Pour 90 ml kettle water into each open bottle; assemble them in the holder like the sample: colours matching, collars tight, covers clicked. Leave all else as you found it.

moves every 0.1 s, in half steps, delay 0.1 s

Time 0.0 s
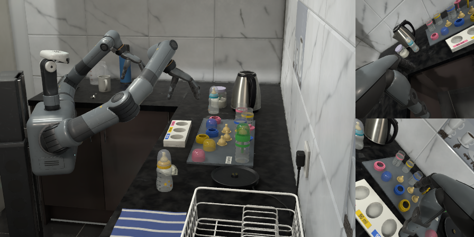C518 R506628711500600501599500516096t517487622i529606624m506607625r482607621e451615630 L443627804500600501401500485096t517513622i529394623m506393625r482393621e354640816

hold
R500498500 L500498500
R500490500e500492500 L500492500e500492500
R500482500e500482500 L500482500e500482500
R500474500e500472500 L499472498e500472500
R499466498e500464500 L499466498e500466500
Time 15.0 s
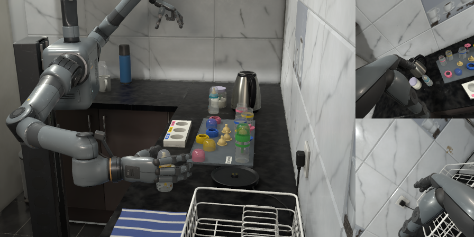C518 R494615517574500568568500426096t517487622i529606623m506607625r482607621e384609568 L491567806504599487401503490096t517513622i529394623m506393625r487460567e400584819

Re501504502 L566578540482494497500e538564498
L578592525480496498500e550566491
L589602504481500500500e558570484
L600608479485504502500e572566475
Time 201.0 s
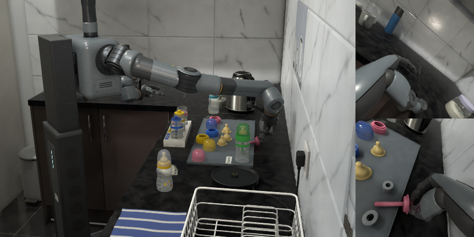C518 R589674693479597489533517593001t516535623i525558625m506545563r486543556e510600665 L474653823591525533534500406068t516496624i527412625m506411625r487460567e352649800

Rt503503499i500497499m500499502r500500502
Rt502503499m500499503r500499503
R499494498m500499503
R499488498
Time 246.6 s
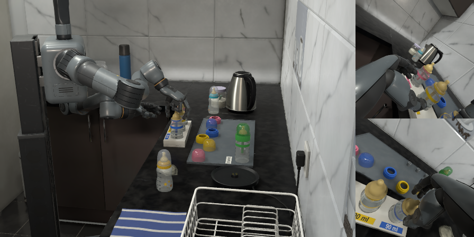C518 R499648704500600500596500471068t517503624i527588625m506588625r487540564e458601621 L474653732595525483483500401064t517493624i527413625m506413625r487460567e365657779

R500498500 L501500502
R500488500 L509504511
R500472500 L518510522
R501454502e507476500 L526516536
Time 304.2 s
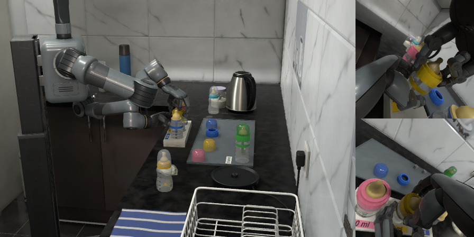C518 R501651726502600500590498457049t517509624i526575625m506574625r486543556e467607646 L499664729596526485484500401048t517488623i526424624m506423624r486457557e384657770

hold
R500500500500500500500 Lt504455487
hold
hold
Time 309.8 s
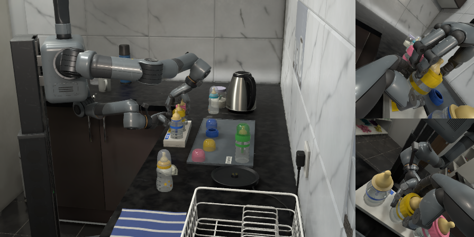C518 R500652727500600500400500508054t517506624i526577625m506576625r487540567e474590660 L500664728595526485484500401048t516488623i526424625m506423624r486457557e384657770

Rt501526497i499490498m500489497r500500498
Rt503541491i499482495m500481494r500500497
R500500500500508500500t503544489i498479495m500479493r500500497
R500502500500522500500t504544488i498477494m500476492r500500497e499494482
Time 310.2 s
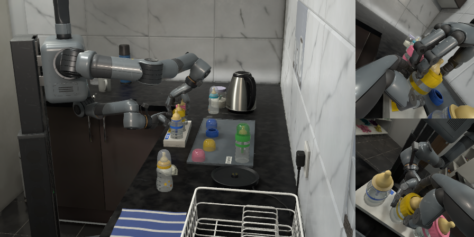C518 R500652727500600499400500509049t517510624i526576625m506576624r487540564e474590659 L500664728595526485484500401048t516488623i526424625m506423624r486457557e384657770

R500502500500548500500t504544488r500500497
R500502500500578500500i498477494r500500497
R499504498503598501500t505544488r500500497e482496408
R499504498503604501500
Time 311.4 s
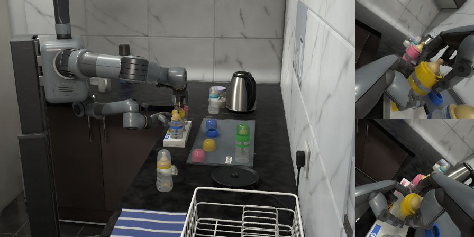C518 R500652727500600500527500596049t514510624i526575625m506576625r487542557e462580623 L499663728595525485484500401048t516488623i526425624m506423624r486457557e384657770

R496504500500546500500
R496504500498546501500
R496504500499548503500
R496504500499548503500
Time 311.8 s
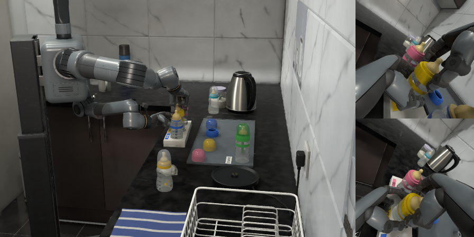C518 R500652727500600501562499579049t516510624i526575625m506576624r486543557e461585622 L499663728596525485484500401048t516488623i526424624m506423624r486457557e384657770

R493504500498546501500
R493506500498546501500
R496506500499548503500e511516519
R496506500498548504500
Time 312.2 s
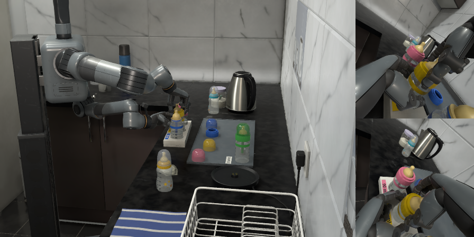C518 R500652727501600501582499557049t513511623i526575625m506576625r486543557e462590624 L499663728595525484484500401048t516488623i526424624m506423625r486457557e384657770

R495506499497548502500t511544488
R493506500497540502500
R494506501498526504500
R494506501498518504500
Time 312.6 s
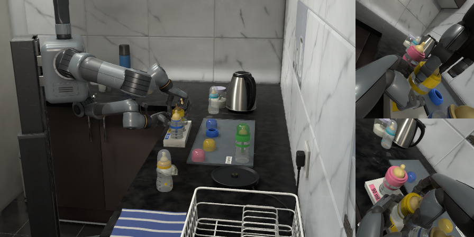C518 R501652727501600501596499528049t516511624i526576625m506576624r486543557e464593629 L499663728595525485484500401048t516488623i526424625m506423625r486457557e384657770

R494506501499516503500
R492506502499516503500
R494506501498518504500
R494506501498518504500t512543488
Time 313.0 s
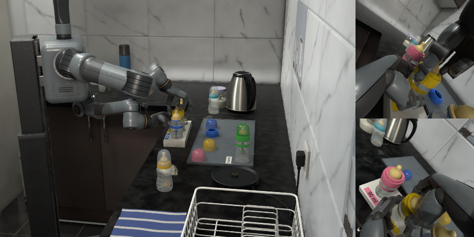C518 R501652727502600501598498519049t513511623i526576625m506577625r486543557e465595631 L499663728595525484483500401048t516488623i526424625m506423625r486457557e384657770

R493506500498518504500
R493506500499518503500
R493506500499520503500t514543488 Lt507457487m500523491
R500500500498494501500 L500500500500500500500
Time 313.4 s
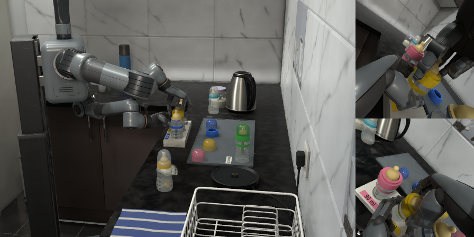C518 R501652727502600501600498509049t512511623i526576625m506577625r486543557e466596633 L499663728595525483483500402047t515487623i526424625m506422625r486457557e384657771

R500500500498488501500t516543488
hold
hold
hold
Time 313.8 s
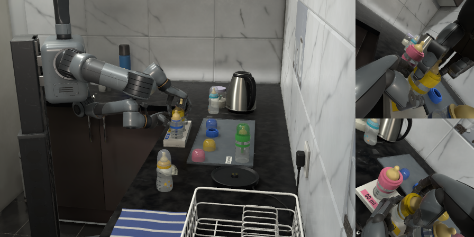C518 R501652727502600501599498514049t515511624i526575625m506576625r486543557e465596632 L499663728595525482481500402047t515487623i526424625m506422625r486457557e383657772

Rt513544487 Le516498507
Le541492529
Le559486544
Le567480546
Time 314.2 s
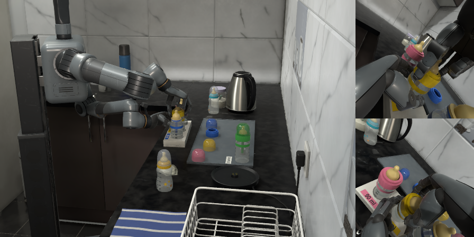C518 R501652727502600501599498514049t515511624i526575625m506576625r486543557e465595632 L499663728595525482481500402047t515486623i526423625m506422625r486457557e390656778

Le570476542
Le571470536
Le569468529
Rt514544487 L498498501e549476515
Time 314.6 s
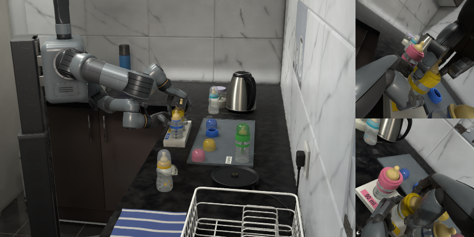C518 R501652727502600501599498514049t515511624i526576625m506576625r486543557e465595632 L499663728595525481481500402047t515486623i526423625m506422625r486457557e405649788

Le522490501
Lt508458488i498524494m500524491
hold
hold
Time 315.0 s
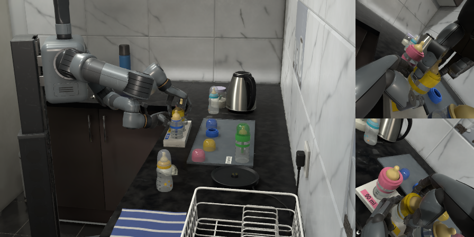C518 R501652727502600501599498515049t516510624i526576625m506576625r486543557e465595632 L499663728595525481481500402047t516486623i526423625m506422625r486457557e407648789

R496498500500490500500t508526496i499487497m500486496 L500498500t504476496i499513498m499514496
R496496500500478500500t501502500i500499500m500498500 L500498500502494499500t500498500i500501500m500501500
R497496499500484500500t499499500i500501500m500501500 Lt500501500i500499500m500499500
Rt499499500i500501500m500501500 Lt500501500i500499500m500498500
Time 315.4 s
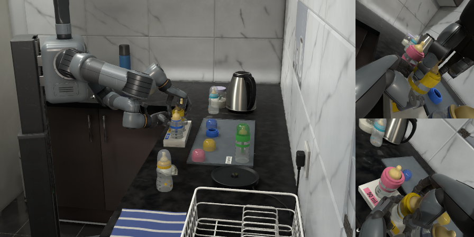C518 R501652727502600501597497525052t517509624i526577625m506577625r486543557e464594629 L499663728595525482482500402050t516488623i526422625m506421625r486457557e407648789

Rt499499500i500501500m500501500 Lt500501500i500498500m500498500
R499498503t500498500i500502500m500502500 L498500501t500501500i500498500m500498500
R498486501t500496499i501507500m500507500r500499503 L484496505t501506500i501493500m500494500r500501503
R500472500t500494500i501512500m500513500r500499505 L466490506t501506500i501492500m500494499r500502506
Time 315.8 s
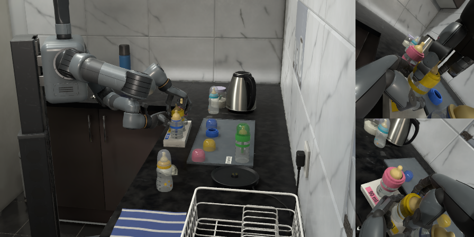C518 R500651727502600501597498525057t516506624i527579625m506579625r486543557e464594629 L499663728595525484483501401055t516490623i527420625m506418625r486458557e407648789

R500454500r500499505e503472498 L450486509t501503500r500502506
R500438500500498500500t501498500r500499505e503464498 L441486507r500501505
R503418498m500501500r500499505e502456496 L445488491r500500504
R512414497498494501500 L457492468t500499501i500501500e478516476
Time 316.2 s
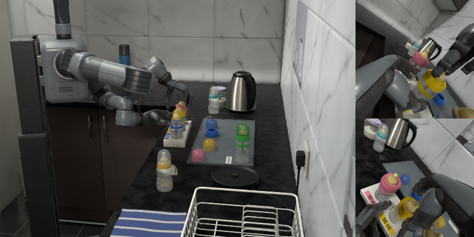C518 R501637727502600501597498526073t517502624i528590625m506591625r487541564e465587628 L487660729595525484483500401065t517495623i527413625m506413624r487460565e402650792

R541456494498480501500t500501500 L473498448500498500500e478522448
R569514491498470501500 L485504437t500499500r500500501
R582554488501466502500 L491506431500498500500
R583572490501466502500 L492506432
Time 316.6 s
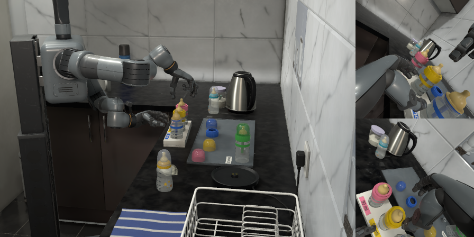C518 R511634726501600500591499541072t517502623i528591625m506591625r487541566e464585627 L482660718596525485484500401064t517494624i527413625m506413624r487460567e399653780

R579578492500466500500 L493504446
R577578493499466498500 L494502464
R577580493499464498500 L496500481500500500500
R575578492500468500500e517516536
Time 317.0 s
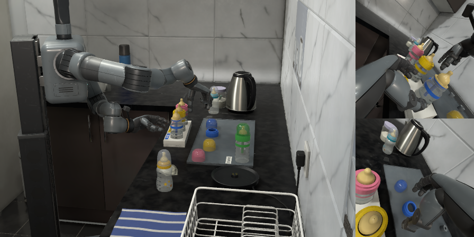C518 R530652724500600500575500566072t517502623i528591625m506591625r487541566e466590631 L481661707596525485485500401064t517493623i527413625m506413624r487460567e400653772

R559570493500476500500
R539552495501484497500
R516530495
L497500499
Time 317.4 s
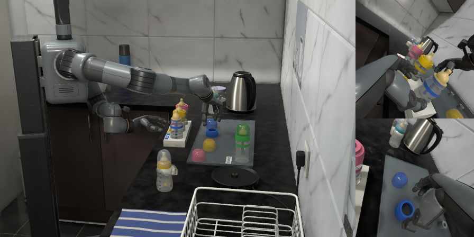C518 R538663723500600500566501575072t517502623i528591625m506591625r487541566e468593636 L481661708596526485485500401064t517493623i527413625m506413624r487460567e400654772

Le504494502
hold
R501502502
hold
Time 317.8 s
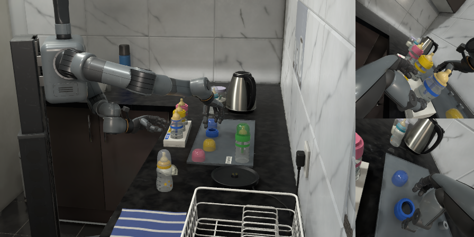C518 R538664722500600500566500575072t517502623i528591625m506591625r487541566e468593636 L481661708596526485485501401064t517493623i527413625m506413624r487460567e401653772

hold
R501518502 L520498502
R504536502 L541500506
R504546502 L549506501
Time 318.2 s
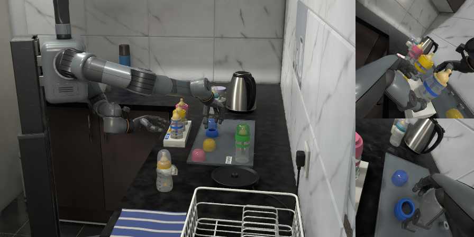C518 R538667723500600500566500575072t517502623i528591625m506591625r487541566e468596638 L484661708596525486485501401064t517493623i527413625m506413624r487460567e402653771

R504542502 L546512495
R501530502 L538510493
R499518498 L529508494
L523504495e515492491
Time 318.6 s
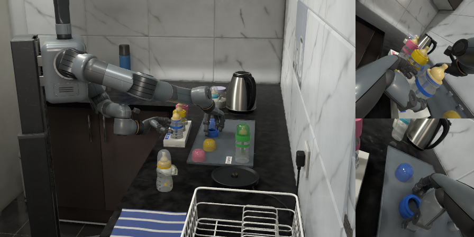C518 R539674723500600500566500575072t517502623i528591625m506591625r487541566e468599639 L493663707596525486485501401064t517493623i527413625m506413624r487460567e405651768

R498502501 L517504497e513494494
Le508496498
hold
hold
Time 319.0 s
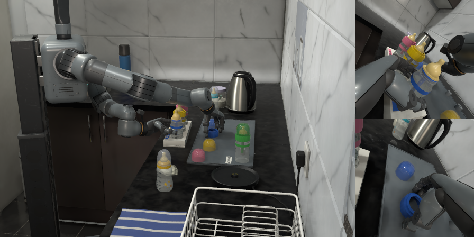C518 R539675723500600500566500575072t517502623i528591625m506591625r487541566e468599639 L496664707596525486485500401064t517493623i527413625m506413624r487460567e407650767

hold
L500500500
R500500500
Re508476505
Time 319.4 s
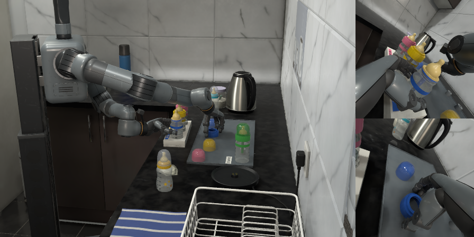C518 R539675723500600500566500575072t517502623i528591625m506591625r487541566e468599639 L496664707596526485485500401064t517493623i527413625m506413624r487460567e407650767

R500500500501500502500e512454509
R499500498e515448514
Re512446516
Re512450521
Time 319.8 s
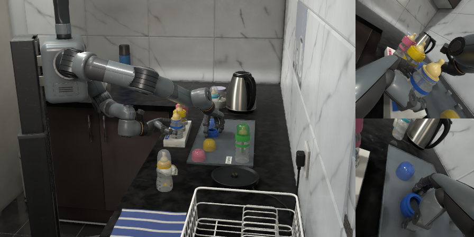C518 R539675723500600500566500575072t517502623i528591625m506591625r487541566e471589642 L496664707596526485485500401064t517493623i527413625m506413624r487460567e407650767

R499502498e512456523
Re510456524
Re508454533
Re507462531
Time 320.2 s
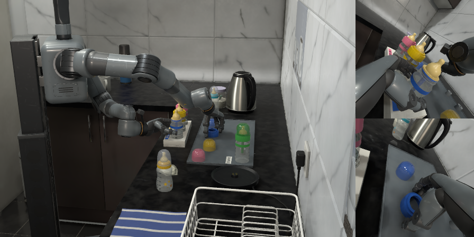C518 R539675723500600500566500575072t517502623i528591625m506592625r487541566e473579648 L496664707596526485485500401064t517493623i527413625m506413624r487460567e407650767

R499502498
hold
Rm500499499
hold
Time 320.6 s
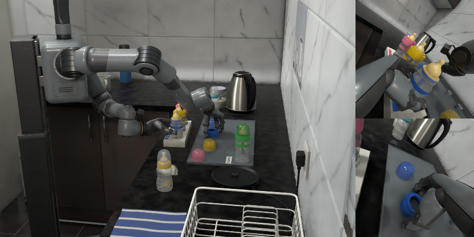C518 R539675723500600500566500575072t517502623i528591625m506592625r487541566e473577649 L496664707596526485485500401064t517493623i527413625m506413624r487460567e407650767

hold
R500500500t500506500i500495500m500495500 Lt500494500i500504499m500505500
Rm500495501
Ri500495500m500495501 Lt500494500i500505500m500505500
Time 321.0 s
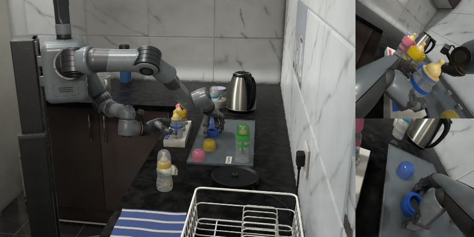C518 R539675723500600500566500575067t517505623i527588625m506589624r487541566e473577649 L496664707596526485485500401059t517491623i527416624m506416624r487460567e407650767

Rt500505500i500495500m500495500 Lt500501500i499505500m500505500
Rt500505500i500495500m500495500 Li499505500m500505500
Rt500505500i500495500m500495500 Lt500499500i500501500m500501500
Ri500495500m500495500 Lt501488499i500502500m500502499r500500499
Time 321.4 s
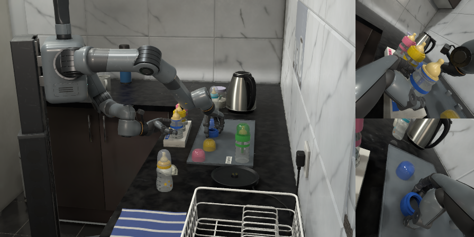C518 R539675723500600500566500575056t517510623i527582625m506584624r487541566e473577649 L496664707596525485485500401053t517491623i526421624m506421625r487460567e407650767

Rt500499500i500499500m500495500 Lt501478498i500506500m500505499r500500497
Rt500499500i500501500m500495500 Lt502474496i499511499m500510498
Rm500495500 Lt502477497r500500497
Rm500495500 Lt502476496i499514498m500513497r500500497
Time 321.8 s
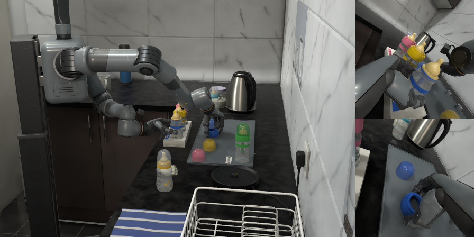C518 R539675723500600500566500575054t517510623i527581625m506579625r487541566e473577649 L496664707596525485485500401050t517486623i527420625m506420624r487460564e407650767

Rt500502500i500499500m500499500 Li499514498r500500497
Rt500511500i500495500m500496499r500500499 Lr500500497
Rt501521498i499491499m500492498r500500497
Rt502525496i499489498m500489497 Lr500499497
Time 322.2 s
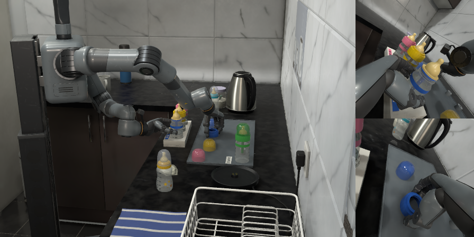C518 R539675723500600500566500575052t517511624i527580625m506578625r487541566e473577649 L496664707596525485485500401049t516486624i526421625m506420624r487460560e407650767

Rm500489497r500500497
R501496502t502525496i499488499m500487497r500500497
R501488502 Lr500499498
R497472499500498500500r500500497
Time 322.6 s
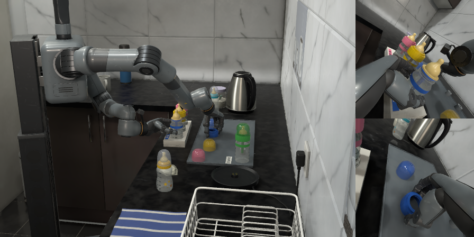C518 R539674723500600500566500575049t517512624i526579625m506577624r487541561e473576649 L496664707596525485485500401049t517486624i526421625m506420624r487458557e407650767

R491452496500492500500i499487498
R478440490500484500500r500501497
R463436485500474500500
R453438480500466500500
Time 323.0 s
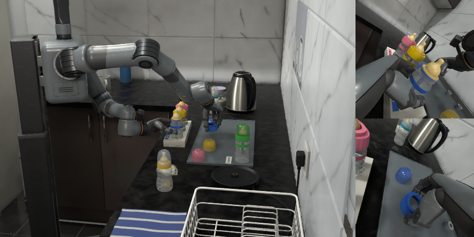C518 R536664721500600500559500580049t517512624i526579625m506577624r487541558e470566645 L496664707596525485485500401049t517486624i526421625m506420624r486458556e407650767

R448444480500464500500i499488498r500501499
R447448478498464501500
R447450478498462501500
R448450480500462500500
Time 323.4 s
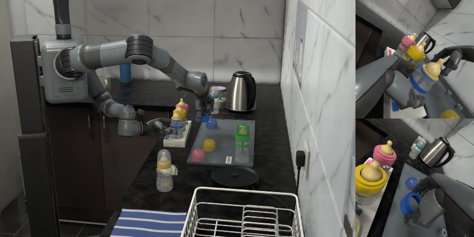C518 R524651716500600500533500594049t517512624i526579625m506577624r486542557e465564632 L496664707596525485485500401049t516486624i526421625m506420624r486458556e407650767

R447450478500462500500e476494461
R449450477498464501500
R450450479498464501500
R450450479499464503500
